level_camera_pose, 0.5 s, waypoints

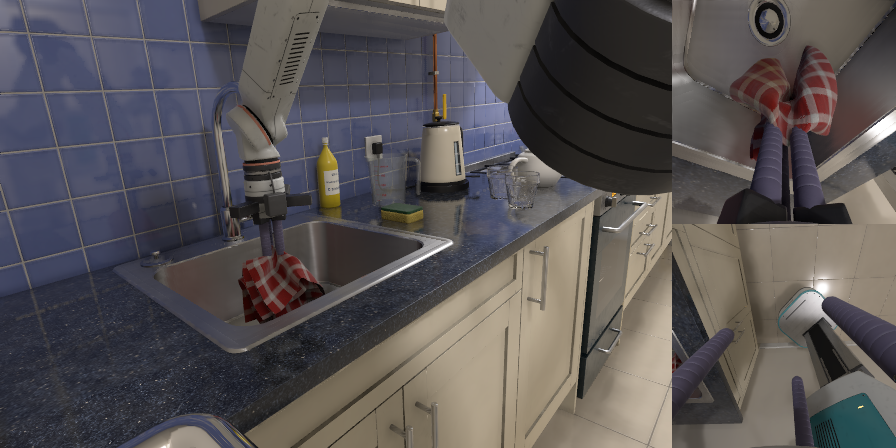R 487 48 532, 0 100 0, 100 0 -1, 116. L -132 258 694, 0 100 -1, 100 0 0, 12. Camera 1197, -2 27 96, 100 8 0
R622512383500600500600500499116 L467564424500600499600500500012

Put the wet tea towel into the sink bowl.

L465593425500600500600500500004
